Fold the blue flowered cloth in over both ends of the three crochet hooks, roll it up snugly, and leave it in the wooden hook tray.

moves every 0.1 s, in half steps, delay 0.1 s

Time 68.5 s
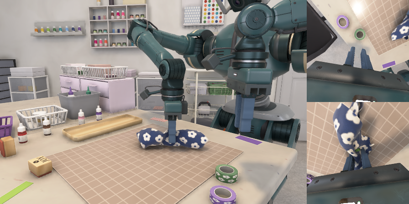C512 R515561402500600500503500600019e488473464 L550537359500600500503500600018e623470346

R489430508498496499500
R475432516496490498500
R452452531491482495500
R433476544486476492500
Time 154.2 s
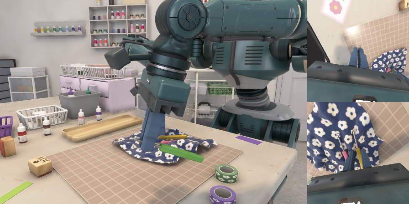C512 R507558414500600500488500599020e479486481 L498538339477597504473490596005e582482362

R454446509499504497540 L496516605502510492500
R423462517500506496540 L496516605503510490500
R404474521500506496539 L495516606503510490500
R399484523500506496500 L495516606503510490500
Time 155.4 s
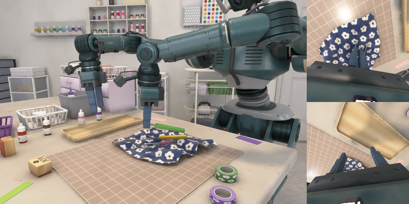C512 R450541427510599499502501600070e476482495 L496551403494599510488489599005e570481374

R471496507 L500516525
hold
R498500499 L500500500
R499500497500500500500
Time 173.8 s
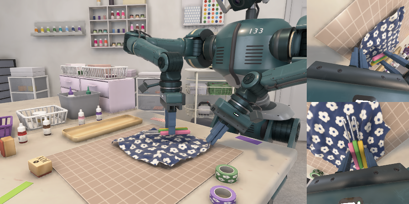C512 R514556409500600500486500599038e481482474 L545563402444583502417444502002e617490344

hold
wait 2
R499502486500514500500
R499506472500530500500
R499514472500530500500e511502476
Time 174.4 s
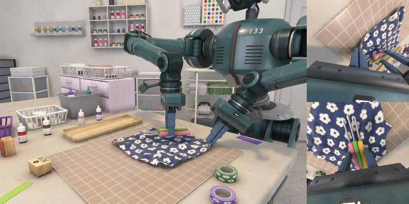C512 R514557407500600500494500600038e482483473 L545563402444583502417444502002e617490344

R499522481499522502500
R499528490499512502500
R499530497500504500510
R500520500500500500509
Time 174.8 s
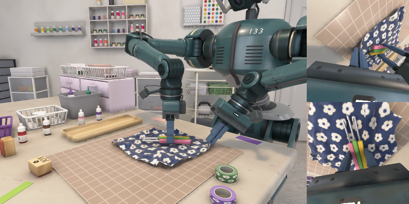C512 R514562404500600500508500600039e484485469 L545563402444583502417444502002e617490344

hold
hold
hold
R500498500
R500494500
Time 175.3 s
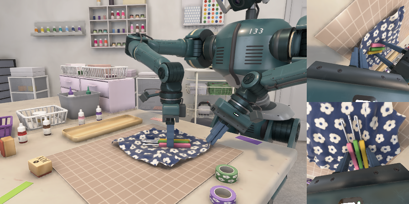C512 R514564404499600500508500600047e484486469 L545563402444583502417444502002e617490344

R500482500
R498470499
R493458501500506500500
R489450503501512498495
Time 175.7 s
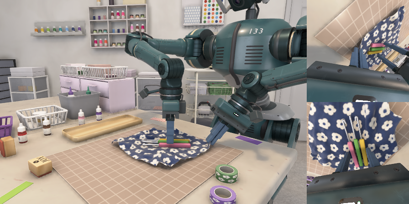C512 R514560404499600500508501600047e484484469 L545563402444583502417444502002e617490344

R478460502500522500500
R470478502500532500500
R465492502500536500500
R464500503500536500500
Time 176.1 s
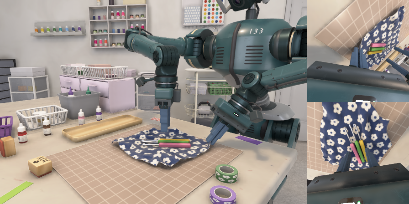C512 R509552404500600500524501597042e482480472 L545563402444583502417444502002e617490344

R464502503500536500500
R466502504500536500500
R466502504500536500500
R464502503500536500500
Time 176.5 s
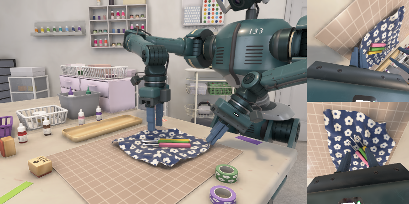C512 R501551405500600500550501587042e481480476 L545563402444583502417444502002e617490344

R464502503500536500500
R464502503500536500500e498494508
R464502503502536501500
R464502503500536500500
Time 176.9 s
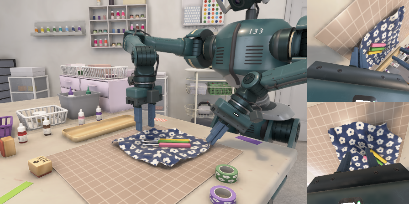C512 R493552406500600500572500569042e480480478 L545563402444583502417444502002e617490344

R466502504500536500500
R466502504500536500500
R465502502499536502500
R465502502499536502500
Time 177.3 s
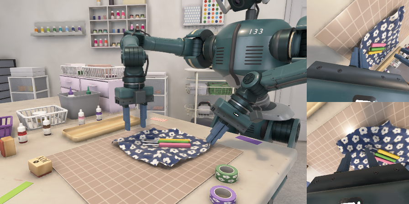C512 R486552407500600500588500547042e480481480 L545563402444583502417444502002e617490344

R464502503500534500500
R466502504502534501500
R466502504502536501500
R466502504500536500500
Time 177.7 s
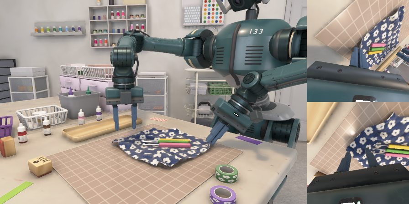C512 R478553407499600500598501521042e479481480 L545563402444583502417444502002e617490344

R464502503500534500500
R470502502500530500500
R484500500500518500500
R495500502
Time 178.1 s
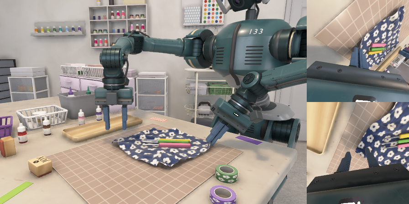C512 R470553408500600500600500495042e479482481 L545563402444583502417444502002e617490344

hold
hold
R500522491 L500500500499500497500
R502542483 L500500500499502493500e495500502
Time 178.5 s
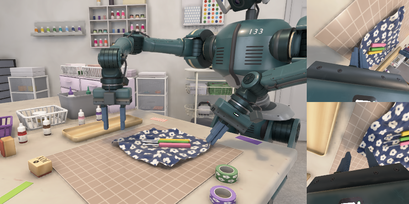C512 R470554408500600500600500493042e479482481 L545563402444583502417444502002e617490344

R503546486500500500500 L500500500500504491500
R500534491 L500500500500504491500e494500503
R500530496 L499500502499502490500
R501526498500500500493 L500500500499502490500e493502501
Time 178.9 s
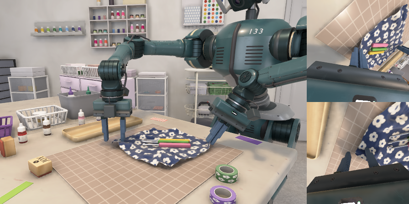C512 R470562405500600500600500493042e480487477 L545563402450587503413450504002e616489344

R504518502 L500500500500504491500
R506506501500500500486 L502500501499502493500
R509506500 L500500500500502496500
R509506500500500500479
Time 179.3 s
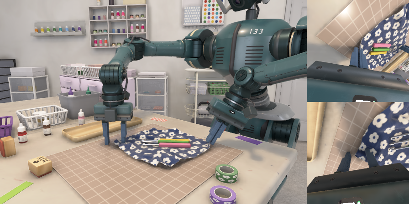C512 R471565405500600500600500492041e480488476 L545563402456590504411456506002e614489345

R509506500
R506506501501502503486
R505506503
R506506501500500500494
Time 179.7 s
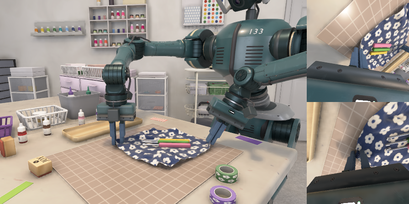C512 R473565405499600500600501492014e480488476 L545563402456590504411456506002e614489345

R508506502
R506506501500500500495
R509506500
R509506500
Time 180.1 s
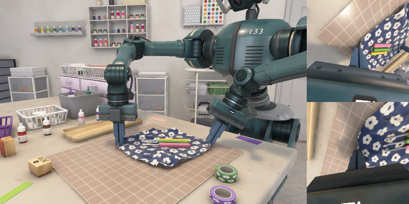C512 R474565405499600499600501492002e480488477 L545563402456590504411456506002e614489345

hold
R504506502
hold
hold
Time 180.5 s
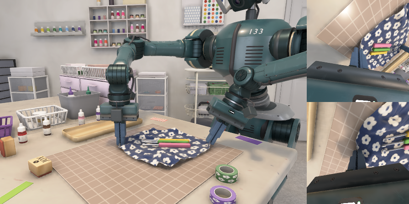C512 R475565405499600499600501492002e480488476 L545563402456590504411456506002e614489345

R517480502497498489500 L497486501
R533458502491496479500 L493472501499500502500
R540452501485496474500e489486537 L478464504500500504500
R546464502484496471500 L460468506
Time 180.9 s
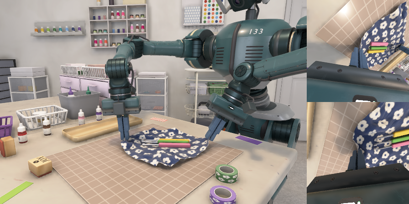C512 R480559405509599495599491494002e479487480 L544559402455589504411455506002e614487345

R549474502483494468500 L447474506500500504500
R549482502484494466500 L443484505500500504500e458488514
R550488500483496468500 L442494507502500505500e457496516
R549496502483496468500 L444504506e460506515
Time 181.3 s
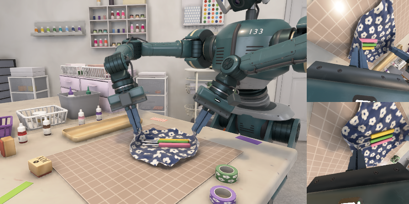C512 R490554405533593483594467501002e477488487 L532554403452588504412452506002e607484347

R549506502481494467500 L454516505500500504500e466512513
R547512501483494468500 L464522503500500504500e474518511
R540522501486496475500 L476526503
R529530502490498481500 L486524501
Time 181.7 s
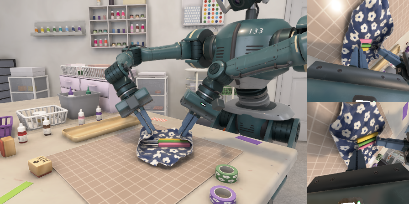C512 R501555405554580474584447510002e477496493 L523558404450587504414450506002e600486350

R515520501 L495514502
R504506500499500497500
hold
hold
R504500500 L494502499
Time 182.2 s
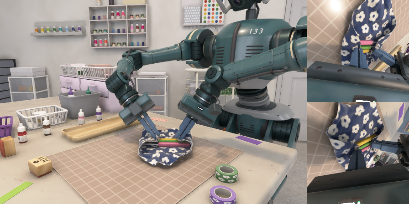C512 R504559406559575471580442512002e477501494 L522560404450587504414450506002e598489351

R507500499 L488500501
R508500498 L487500502
R508500498 L488500501502498501510
L488498501507492495500
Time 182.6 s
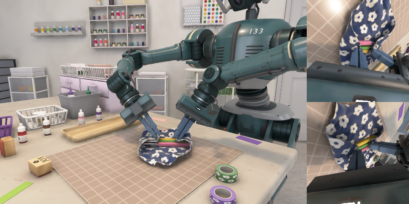C512 R505559405559575471580442512002e477501494 L520561405450587504414450506002e597489351

R502502501 L488498501513486489517
L488498498516484488500
L488498496517484489515
L488498496519482490500e497498501
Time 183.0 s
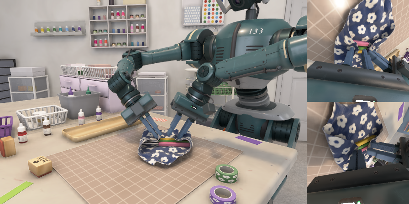C512 R505559405559575471580442512002e477501494 L517560404455589507411455494024e595489352

L488500496519482490516
L488500493521482491500
L489500492521482491516
L489500492520484493500
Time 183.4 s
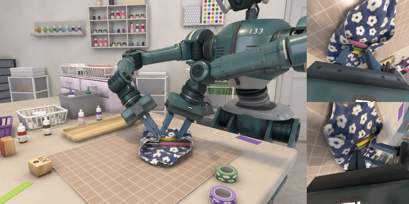C512 R505559405559575471580442512002e477501494 L514559403460591514410464476048e595489352

L489502494520488493500
L489502494518494492500
L491504495517500489512
L492504498516502488500
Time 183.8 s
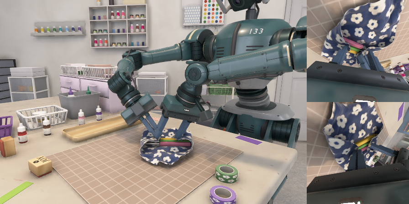C512 R505559405559575471580442512002e477501494 L512559401465590524410475464060e595493352

L494508499514502487500
L496510498513500480500
L498512499512500473500
L500508500508500481500
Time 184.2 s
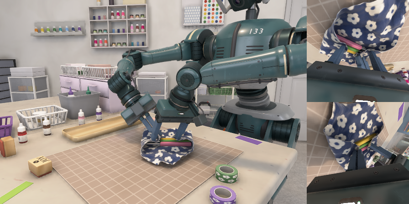C512 R505559405559575471580442512002e477501494 L511560401476591535408490462072e592496354

hold
hold
hold
R506496501500500500510 L500508500505500487500
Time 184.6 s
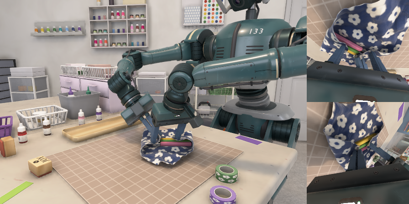C512 R505559405559575471580442512002e477501494 L511561401484591538407499462072e590497356

R508492502500500500516 L500510500510500473500
R503486504 L501508503508500481500
R493480510499498502500 L502502501503500495500
R476472523497488505500
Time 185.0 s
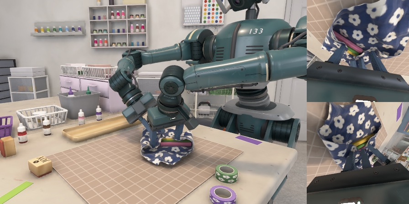C512 R506557406559575471580442512018e477500495 L511563401495591542408512462072e585499359

R462466536496476512500
R461466543496472516500
R466474543496470516518 L500500500
R474484540496468516500
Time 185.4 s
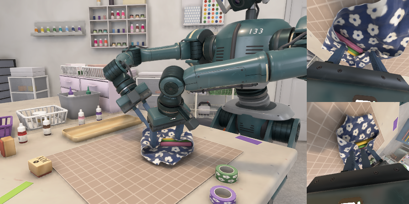C512 R500550413556579478582449526018e476496499 L511562401495590542408513462072e585499359

R479492539496470516500
R485498535496470516500
R486500534496468516500
R486500534496468516500
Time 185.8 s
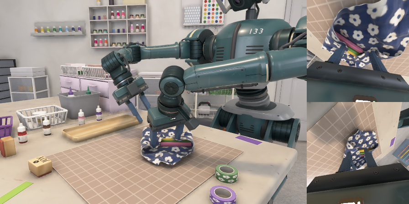C512 R495548422550586487579460546036e476493503 L511562401495590542408513462072e585499359

R487502532495470518500
R491504529495470518500
R495504527496470516500
R499502522496470516500e500486509
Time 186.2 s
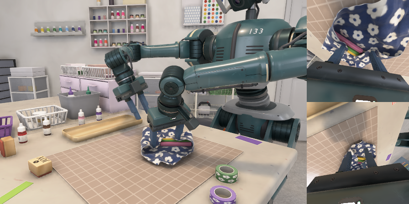C512 R492548429541591495570472566036e475491506 L511562401495590542408513462072e585499359

R501504519496470516500
R507504513496470516500
R511506508496470516500
R517506502493468517500
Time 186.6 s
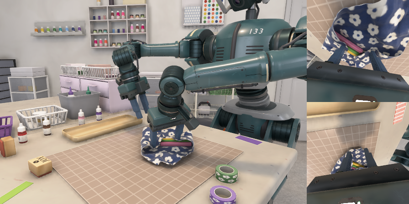C512 R493549433529596500556483581036e476489507 L511562401495590542408513462072e585499359

R522508496493468517500
R528510490496470516500
R533510486496470516500
R535510482496470516500
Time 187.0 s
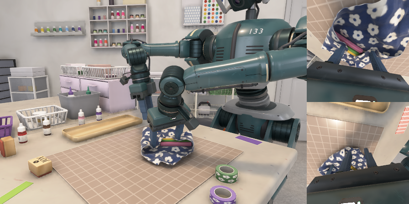C512 R497551432517599502536492593036e475489505 L511562401495590542408513462072e585499359

R535510482496470516500
R534510484496472516500
R530508487495474513500
R518504492496484507500
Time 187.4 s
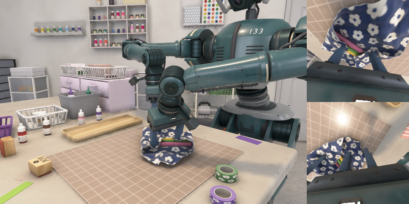C512 R505553428504600501515498599036e476488497 L511562401495590542408513462072e585499359

hold
R500500500500500500500
R500500500
R502504501
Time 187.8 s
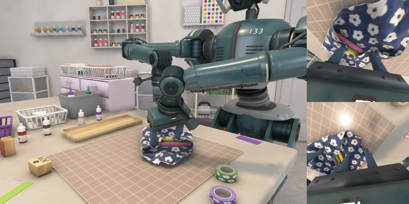C512 R507554427500600500508500600036e476488495 L511562401495590542408513462072e585499359

R507520508e499500502 L500500500505500503500
R512536516 L500500500511500506500
R509536514 L498500499513500505500
R507534508 L498500499513500505500
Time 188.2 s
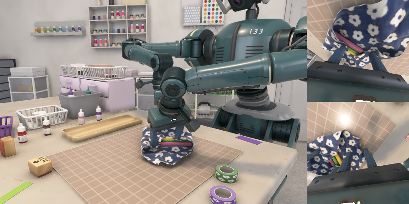C512 R509558429500600500508500600036e476489495 L511562401493589546408512463072e587500359

R503530504 L500500500512500507500
R502526501500500500493 L500500500511500506500
R500514496
R499504493500500500485 L500500500502500501500
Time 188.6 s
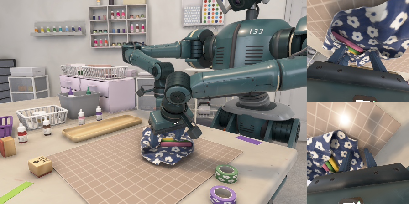C512 R509565430500600500508500600036e476493495 L511562401490584554407512464072e589503357

R499504493
R499502493500500500493
R499502493
R499504493500500500494
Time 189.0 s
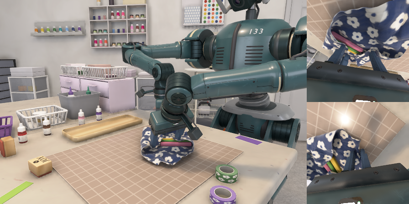C512 R509565428500600499508501600015e476493494 L511562401490583555407512464072e589504357

R499504493
R499504493503500499495
R500504491
R499504493500500500500
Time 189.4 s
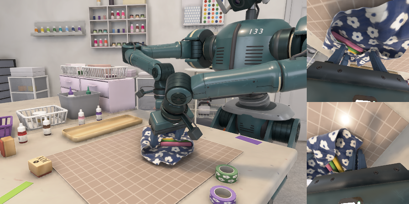C512 R509565427500600499508501600003e476493492 L511562401490583555407512464072e589504357

hold
hold
hold
R499482493490500501500
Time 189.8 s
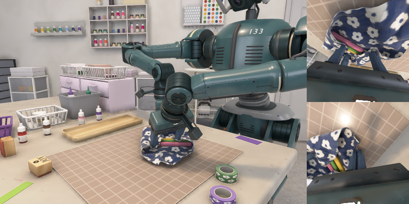C512 R509565426500600499508501600003e477493491 L511562401490583555407512464072e589504357

R500460484478500502500
R500450475471500503500
R499454468468500501500
R499466463465500502500
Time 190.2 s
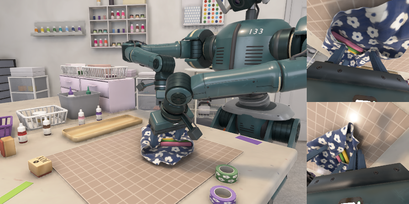C512 R509557422498598483507517598002e476491496 L511562401490583555407512464072e589504357

R499478459465500502500
R500488454467500503500
R497498451469500503500
R499512456474500502500
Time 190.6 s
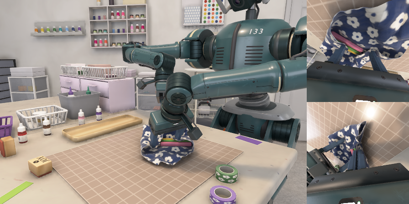C512 R509552412496591458507542591002e476492501 L511562401490583555407512464072e589504357

R499522463482500499500
R499528472488500501500
R498528478
R499518488497500501500
